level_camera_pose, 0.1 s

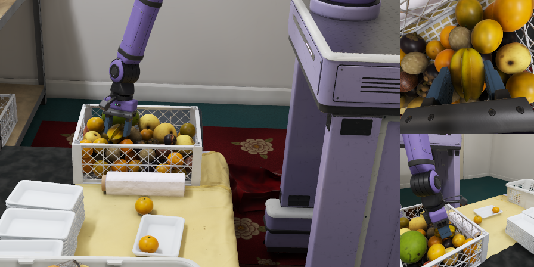R -216 929 1826, -10 97 -23, -97 -5 23, 50. Camera 1055, 2 45 89, 100 -5 0
R446732706490597477403495523050

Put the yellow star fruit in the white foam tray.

R447724706490597477403496523044
